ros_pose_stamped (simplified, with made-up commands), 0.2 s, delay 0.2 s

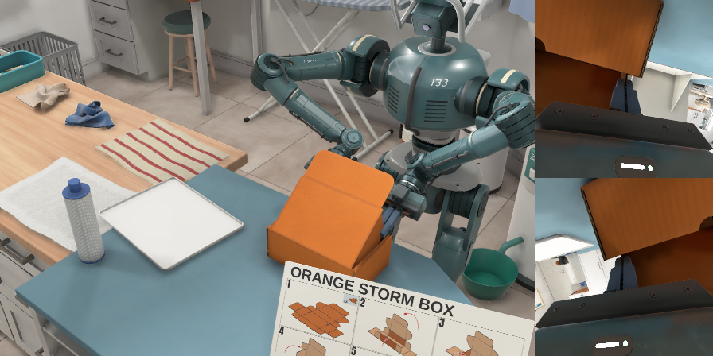R 494 -95 116, 92 -1 -38, 4 100 7, 2. L 492 129 116, 92 1 -38, -4 100 -7, 2. Base. Camera 1574 720 1086, -63 -55 -55, -64 77 -4
right_pose: {position: {x: 0.4939, y: -0.0953, z: 0.1158}, orientation: {x: 0.038, y: 0.831, z: 0.017, w: 0.555}}
right_gripper: {position: 0.0020}
left_pose: {position: {x: 0.4918, y: 0.1287, z: 0.1164}, orientation: {x: -0.038, y: 0.830, z: -0.017, w: 0.556}}
left_gripper: {position: 0.0020}
base: {forward: 0.0000, left: 0.0000, turn_left: 0.000}

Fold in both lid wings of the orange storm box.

right_pose: {position: {x: 0.4940, y: -0.0979, z: 0.1143}, orientation: {x: 0.042, y: 0.832, z: 0.019, w: 0.553}}
right_gripper: {position: 0.0300}
left_pose: {position: {x: 0.4917, y: 0.1307, z: 0.1139}, orientation: {x: -0.042, y: 0.833, z: -0.016, w: 0.552}}
left_gripper: {position: 0.0000}
base: {forward: -0.0001, left: 0.0000, turn_left: 0.000}
